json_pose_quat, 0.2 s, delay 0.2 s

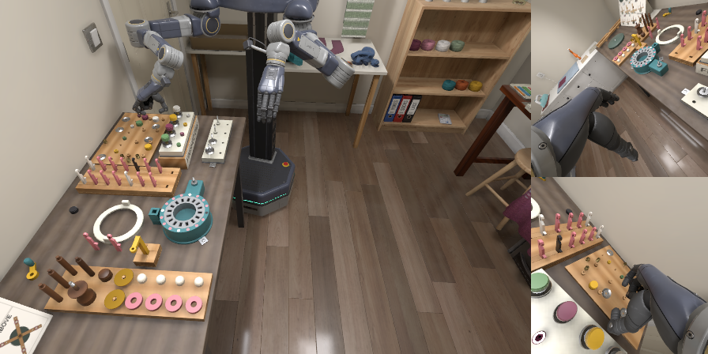R 567 -249 993, 0 0 -100, 50 -87 0, 29, tips 16 16 107, 16 78 107, 6 44 74, -10 40 66, -21 39 60. L 559 204 1097, 0 0 -100, -100 0 0, 96, tips 15 12 123, 21 -106 124, 4 -106 125, -13 -107 122, -28 -104 102. Base. Camera 1361 421 1629, -67 -18 -72, -27 96 1
{"right": {"position": [0.567, -0.249, 0.993], "rotation": [0.001, -0.966, -0.259, -0.002], "gripper": 0.029, "thumb": [0.016, 0.016, 0.107], "index": [0.016, 0.078, 0.107], "middle": [0.006, 0.044, 0.074], "ring": [-0.010, 0.040, 0.066], "little": [-0.021, 0.039, 0.060]}, "left": {"position": [0.559, 0.204, 1.097], "rotation": [0.001, 0.707, -0.707, -0.001], "gripper": 0.096, "thumb": [0.015, 0.012, 0.123], "index": [0.021, -0.106, 0.124], "middle": [0.004, -0.106, 0.125], "ring": [-0.013, -0.107, 0.122], "little": [-0.028, -0.104, 0.102]}, "base": [0.000, 0.000, 0.000]}

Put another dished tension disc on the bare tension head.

{"right": {"position": [0.577, -0.303, 0.924], "rotation": [-0.001, -0.991, -0.133, -0.003], "index": [0.016, 0.078, 0.108], "ring": [-0.010, 0.041, 0.066]}}
